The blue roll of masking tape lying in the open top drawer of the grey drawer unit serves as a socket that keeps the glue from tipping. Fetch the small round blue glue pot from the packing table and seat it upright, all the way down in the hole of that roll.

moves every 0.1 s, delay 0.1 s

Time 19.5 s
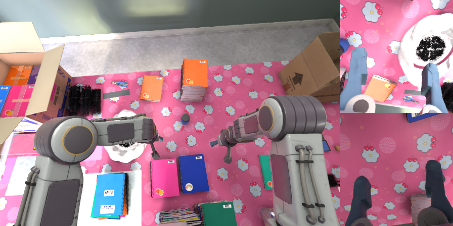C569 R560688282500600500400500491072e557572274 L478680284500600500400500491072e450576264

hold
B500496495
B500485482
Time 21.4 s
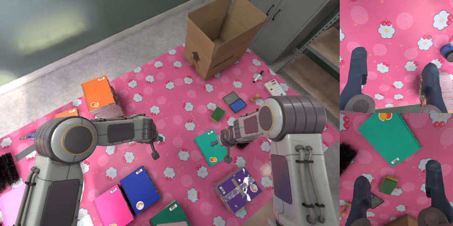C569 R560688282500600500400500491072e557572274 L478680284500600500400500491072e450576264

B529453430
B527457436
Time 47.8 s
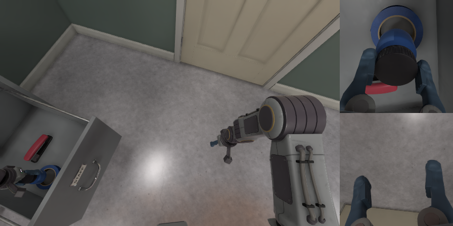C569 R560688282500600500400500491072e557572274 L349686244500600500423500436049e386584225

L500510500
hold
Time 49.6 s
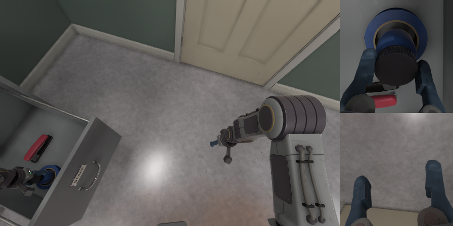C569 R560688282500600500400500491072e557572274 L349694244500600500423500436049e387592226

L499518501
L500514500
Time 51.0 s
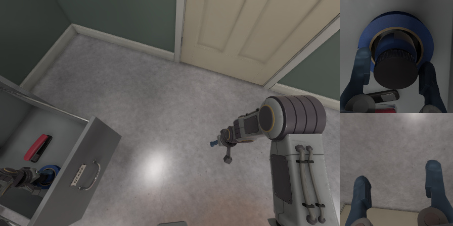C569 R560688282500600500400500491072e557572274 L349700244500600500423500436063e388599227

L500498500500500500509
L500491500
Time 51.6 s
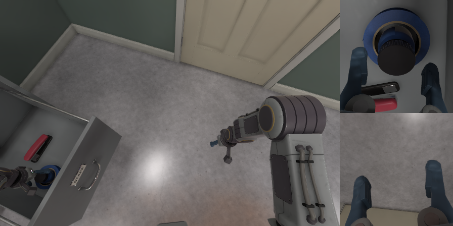C569 R560688282500600500400500491072e557572274 L349691244500600500423500436072e386589226

L501438499
L501433499
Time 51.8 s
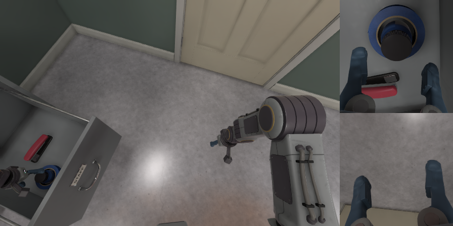C569 R560688282500600500400500491072e557572274 L349678244499600501423500436072e386579223

L500431499
L500430499
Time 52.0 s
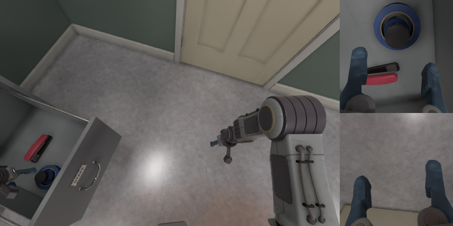C569 R560688282500600500400500491072e557572274 L349666244500600501423500436072e387569221

L500430499
L500430499
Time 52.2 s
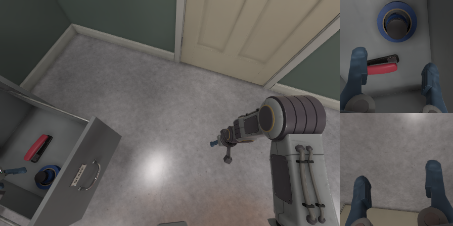C569 R560688282500600500400500491072e557572274 L349654244499600501423500436072e390561219

L500432499
L500437499e519467490
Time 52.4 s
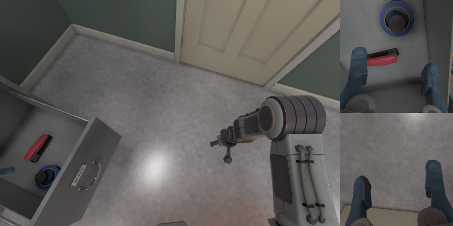C569 R560688282500600500400500491072e557572274 L349642244499600501423500436072e394553217

L500445499
L500455499
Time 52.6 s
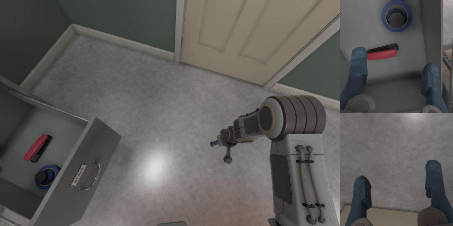C569 R560688282500600500400500491072e557572274 L349633244500600501423500436072e397548215

L500465500
L500479501
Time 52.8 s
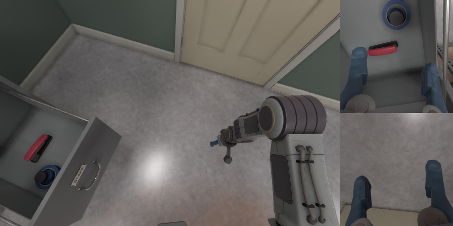C569 R560687282500600500400500491072e557572274 L349628244500600500423500436072e399545215

L500490500
hold
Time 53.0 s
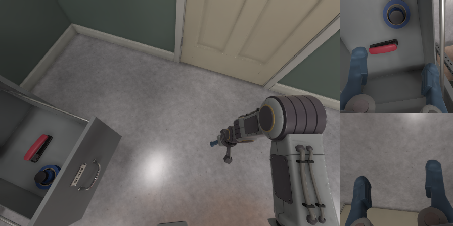C569 R560687282500600500400500491072e557572274 L349626244500600500423500436072e400544215

hold
hold
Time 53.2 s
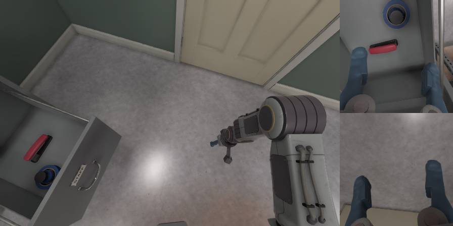C569 R560687282500600500400500491072e557572274 L349626244500600500423500436072e400544215

hold
hold
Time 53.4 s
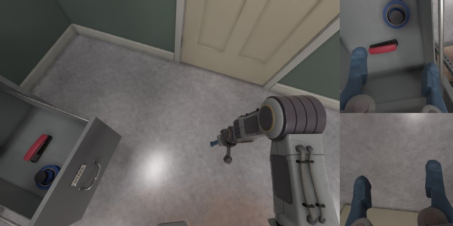C569 R560687282500600500400500491072e557572274 L349626244500600500423500436072e400544215

hold
hold
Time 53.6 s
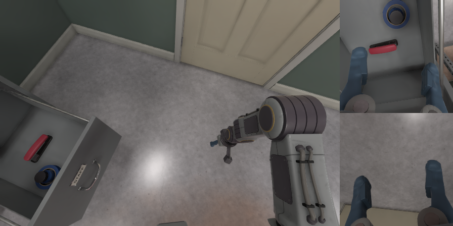C569 R560687282500600500400500491072e557572274 L349626244500600500423500436072e400544215

hold
hold
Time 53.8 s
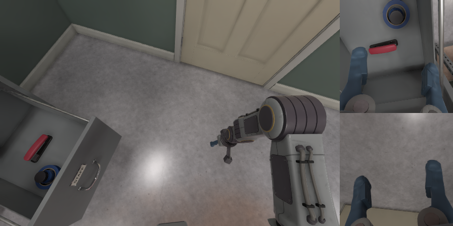C569 R560687282500600500400500491072e557572274 L349626244500600500423500436072e400544215

done
